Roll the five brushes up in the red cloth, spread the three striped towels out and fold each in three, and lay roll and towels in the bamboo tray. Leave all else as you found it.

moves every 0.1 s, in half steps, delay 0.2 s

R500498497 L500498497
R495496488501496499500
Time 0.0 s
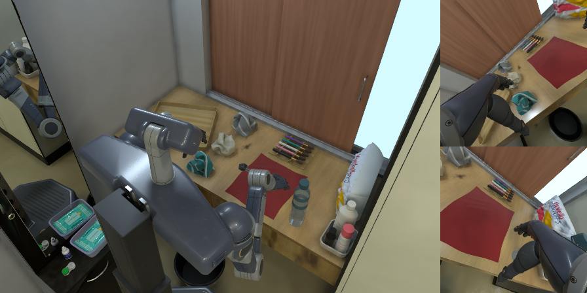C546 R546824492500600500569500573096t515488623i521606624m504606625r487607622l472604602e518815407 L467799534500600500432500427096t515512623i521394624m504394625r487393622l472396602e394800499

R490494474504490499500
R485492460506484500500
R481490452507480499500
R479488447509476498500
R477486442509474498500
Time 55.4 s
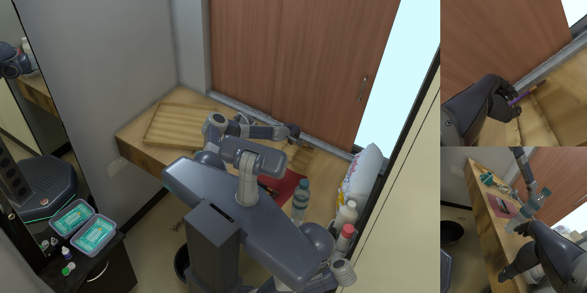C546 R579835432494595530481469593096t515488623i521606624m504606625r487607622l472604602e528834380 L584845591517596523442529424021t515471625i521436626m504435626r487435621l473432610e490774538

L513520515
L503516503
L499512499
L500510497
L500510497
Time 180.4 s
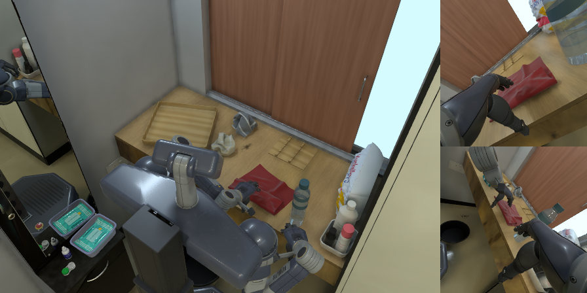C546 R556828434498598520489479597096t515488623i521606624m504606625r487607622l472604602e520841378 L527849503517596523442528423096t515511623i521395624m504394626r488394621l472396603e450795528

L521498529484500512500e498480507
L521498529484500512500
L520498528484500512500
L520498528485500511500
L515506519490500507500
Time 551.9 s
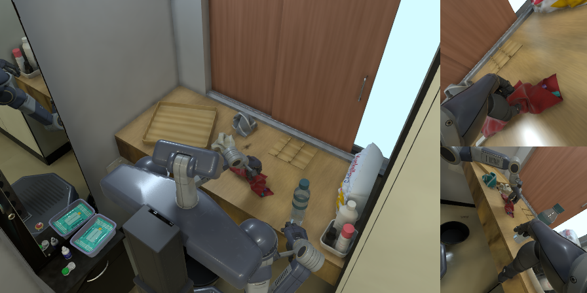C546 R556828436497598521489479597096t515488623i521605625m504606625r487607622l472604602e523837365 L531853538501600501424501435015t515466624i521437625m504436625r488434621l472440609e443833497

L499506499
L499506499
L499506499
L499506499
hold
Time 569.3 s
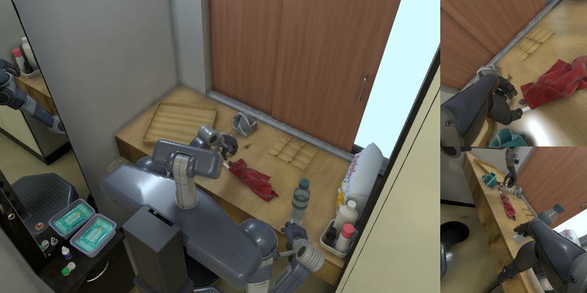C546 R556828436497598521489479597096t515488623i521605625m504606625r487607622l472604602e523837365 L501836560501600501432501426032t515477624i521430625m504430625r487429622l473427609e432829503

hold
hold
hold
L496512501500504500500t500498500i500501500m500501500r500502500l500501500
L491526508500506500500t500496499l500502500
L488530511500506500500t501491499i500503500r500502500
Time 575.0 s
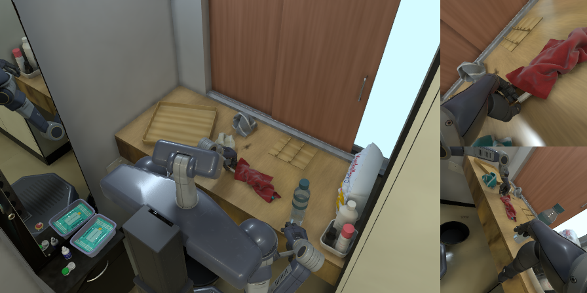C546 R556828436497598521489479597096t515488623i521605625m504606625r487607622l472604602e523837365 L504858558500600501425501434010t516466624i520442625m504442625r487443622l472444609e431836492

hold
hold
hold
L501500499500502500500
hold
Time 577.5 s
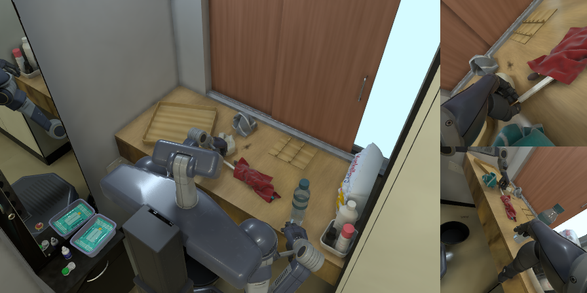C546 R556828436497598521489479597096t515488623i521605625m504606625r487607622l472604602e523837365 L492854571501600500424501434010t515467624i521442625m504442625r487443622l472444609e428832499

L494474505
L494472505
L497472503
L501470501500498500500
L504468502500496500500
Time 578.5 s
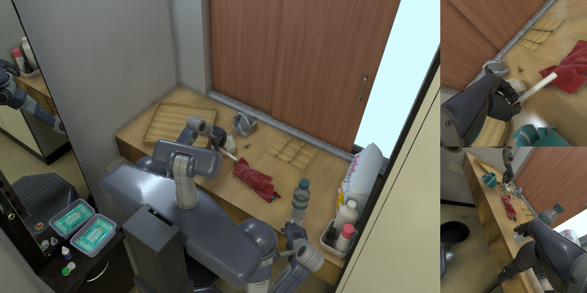C546 R556828436497598521489479597096t515488623i521605625m504606625r487607622l472604602e522837365 L492838575500600500426501432010t515467624i521442625m504442625r487443622l472444609e428825508

L499496499
hold
hold
hold
hold
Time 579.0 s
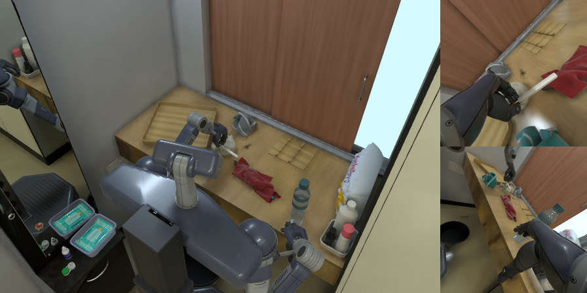C546 R556828436497598521489479597096t515488623i521605625m504606625r487607622l472604602e522837365 L493835575500600500427501432010t515467624i521442625m504442624r487443622l472444609e429824509

L500498497
L507498499500498500500
L532498503
L556498508500496500500
L566498510500494500500
L565498509
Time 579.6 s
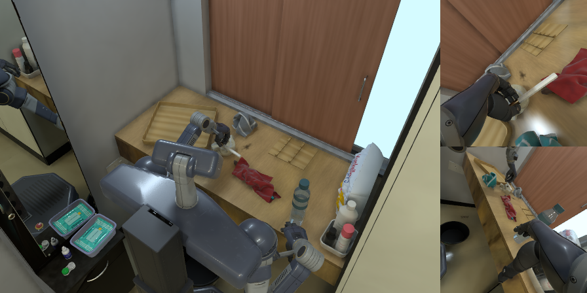C546 R556828436497598521489479597096t515488623i521605625m504606625r487607622l472604602e522837365 L499835576500600500428500431010t515467624i521442625m504442624r487443622l472444609e433822511

L562498509501496499500
L560498510501494499500
L560500510e536474519
L555504513501496499500e533476516
L547512517501496499500e532480511
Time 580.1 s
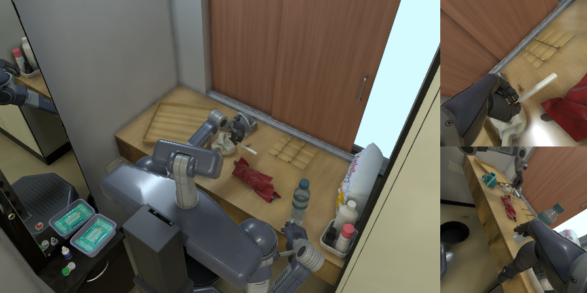C546 R556828436497598521489479597096t515488623i521605625m504606625r487607622l472604602e522837365 L517835579500600500431500428010t515467624i521442625m504442624r487443622l472444609e443816517

L542518516501496499500
L537522517501496499500
L533526521501496499500
L531526523
L532524520500496500500
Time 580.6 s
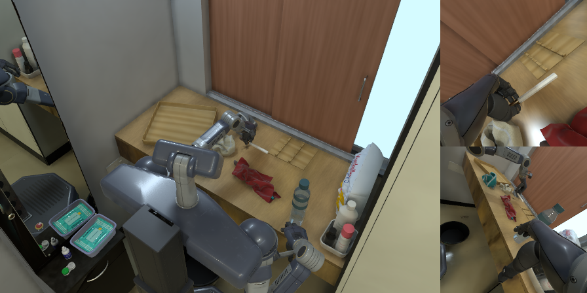C546 R556828436497598521489479597096t515488623i521605625m504606625r487607622l472604602e522837365 L528840584501600500434501425010t515467624i521442625m504442624r487443622l472444609e450812519

L529524517
L523522514501496499500
L514522509
L508518506
L504516502
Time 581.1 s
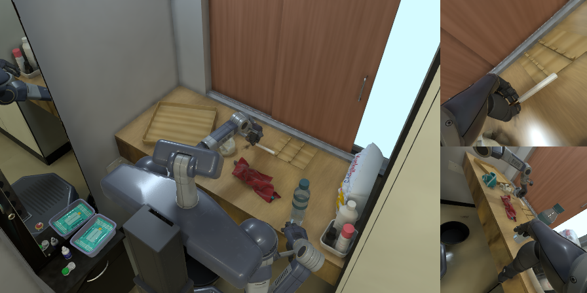C546 R556828436497598521489479597096t515488623i521605625m504606625r487607622l472604602e522837365 L536848589501600500436500423010t515467624i521442625m504442624r487443622l472444609e460806519

L500516500
L499518499
L499518499
L499516499
L499516499
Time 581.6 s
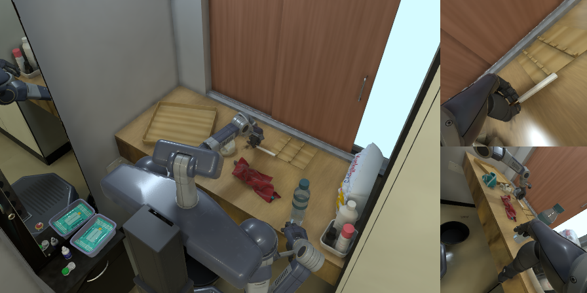C546 R556828436497598521489479597096t515488623i521605625m504606625r487607622l472604602e522837365 L537853590501600500436501423010t515467624i521442625m504442624r487443622l472444609e461807518

L499516499
L500514500t500494498i500503499m500502499r500501500
Lt500499500i500501500m500501500r500501500
Lt500501500i500499500m500499500r500499500l500499500
Lt500502500i500497500m500497500r500497500l500497500
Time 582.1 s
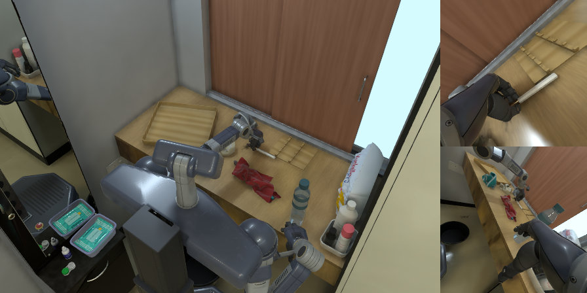C546 R556828436497598521489479597096t515488623i521605625m504606625r487607622l472604602e522837365 L537858590501600500436501423011t515467624i521442625m504442624r487443622l472444609e462807518

Lt500503500i500496500m500496500r500496500l500496500
Lt500505500i500493500m500494500r500492500l500493500
Lt500506500i500492500m500492501r500491500l500490500
Lm500493501r500491500
Ll500491500
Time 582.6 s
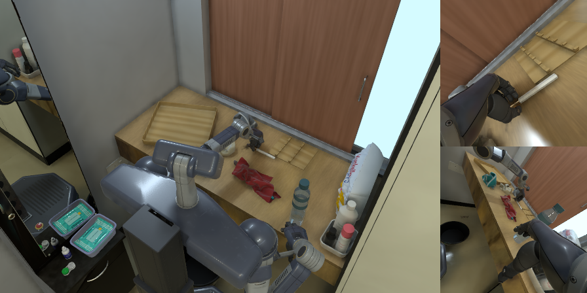C546 R556828436497598521489479597096t515488623i521605625m504606625r487607622l472604602e522837365 L537857590501600500436501423023t515473624i521434625m504436624r487436622l473437609e462807518

Ll500495500
Lm500499500
hold
hold
L497482497
L496464496
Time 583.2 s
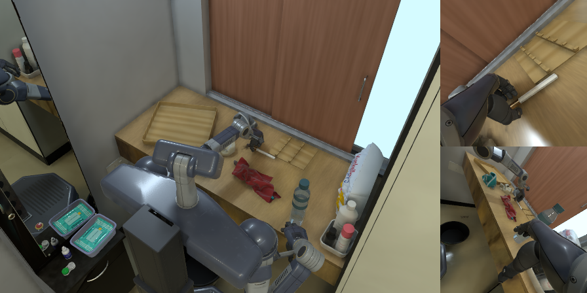C546 R556828436497598521489479597096t515488623i521605625m504606625r487607622l472604602e522837365 L537857590501600500436501423029t515475624i521431625m504431625r487430622l473429609e462807518

L492460494
L486462491t500503500i500497500m500497500r501497500l500497500
L475466485500504500500
L467470479500508500500l500497500
L460474474500508500500r500499500
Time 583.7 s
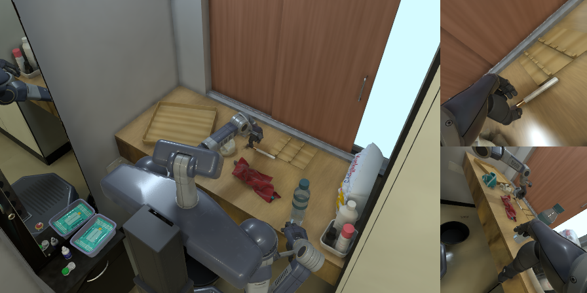C546 R556828436497598521489479597096t515488623i521605625m504606625r487607622l472604602e522837365 L534848588501600501435501424033t515477624i521429625m504429625r488428622l473426609e457809518

L455474474499508501500e458518498
L453474472499508501500
L453474472500508500500
L453476472500510500500
L453476472499510501500
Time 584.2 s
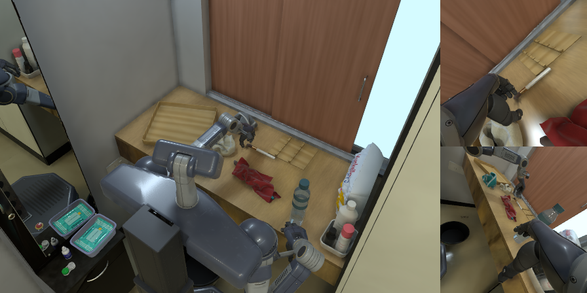C546 R556828436497598521489479597096t515488623i521605625m504606625r487607622l472604602e522837365 L522841581501600501430502429035t515478624i521428625m504428625r488427622l473425609e446815517

L453474472499508501500
L457476474499506501500
L474486483500504500500
hold
L499498499
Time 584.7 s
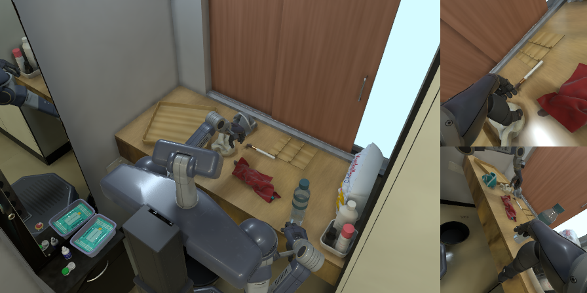C546 R556828436497598521489479597096t515488623i521605625m504606625r487607622l472604602e522837365 L511835575501600501425502434035t515478624i521428625m504428625r488427622l473425609e438820514

hold
hold
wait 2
Re498510521
Re495516539
R497500503t500505501i500497501m500496500r500496500l500498501e495516542
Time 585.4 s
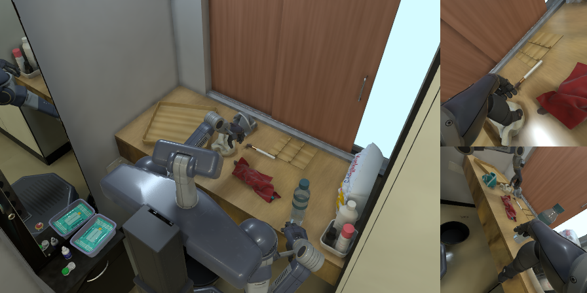C546 R556828436497598521489479597096t515488623i521605625m504606625r487607622l472604602e522837365 L511835575501600501425501434035t515478624i521428625m504428625r488427622l473425609e438820514

R489502524497504500500t500511501i500490501m500488500r500488500l500491504e495516551 L505504493497504503500
R479506546494508500500t500507502i500497501m500498500r500493500l500495503e495514548 L512508486496510504500
R473508557493510498500t500502501m500498500r500499500l500502499e500510535 L515510484495512507500
R474508558493510498500t500501500i500498499m500496500r500497500l500499501e504508529 L514510482495510507500
R474506558494510500500i500497500m500495500e502506536 L514508482497510506500
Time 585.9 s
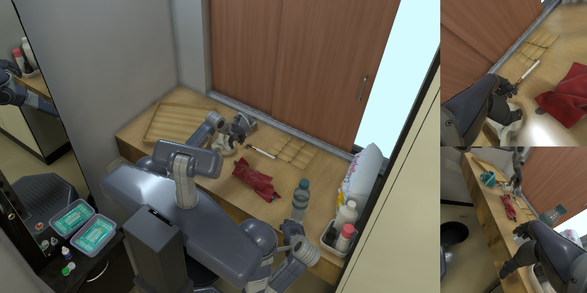C546 R553829443498598518493482598088t515496625i521599626m504600625r487598622l472599605e521842379 L513836573499600499422498438035t515478624i521428625m504428625r488427622l473425609e440818515

R476504560496510498500t500501499i500497499m500495500l500496502e487508557 L515508484497510506500
R477506556496510498500t500501500m501500500l500498501e452510592 L513508485497510506500
R479506549494510500500t500508501i500496500m500497500e437504597 L511508485497510506500
R478504547494510500500t500502500i500498500m500499500e447494575 L512508484496510504500
R482504549496510498500t500506501i500496501m500498500e459492556 L514508482496510504500
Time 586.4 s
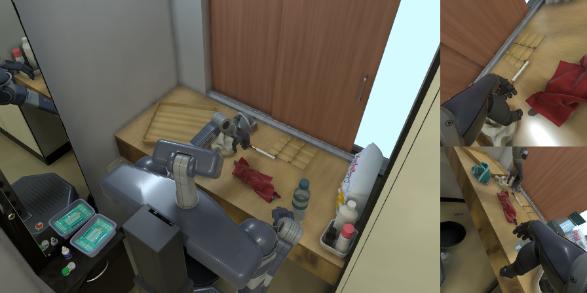C546 R548831458500599513501487599084t515497624i521596625m504595625r487595622l472597606e517843392 L517839569493600496417492445035t515478624i521428625m504428625r488427622l473425609e442817516

R483506550496510498500t500499499i500498500m500498500r500497500l501498501 L512510486497508506500
R488506549494514500500t500508500i500491500m500495500r500495500l501491503 L506514492
R489506548496516501500t500507499m500495500r500495500 L502518496
R491506543497516500500t500503500i500497500m500495500r500495500l500497501 L499520499
R494506541497516500500t500503500i500498500m500495500r500495500l500498500 L499518499
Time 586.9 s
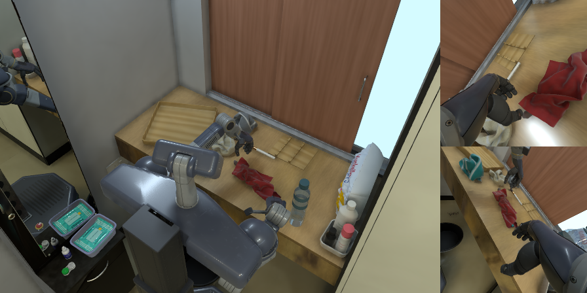C546 R543833473501600507513493599070t515505625i521588626m504590625r487591622l473591609e504840410 L520843566488599493414486452035t515478624i521428625m504428625r488427622l473425609e444817516

R494506541497516500500t500505500i500497500m500498500r500496500 L500518497
R495506542497516500500t500501500i500499500m500498500 L500520497
R497506541496516501500t500504500i500498500m500498500 L500520497
R497506538496516501500t500498500i500501500m500499500 L499518499
R498504537497516500500t500499500e479482527 L499518499
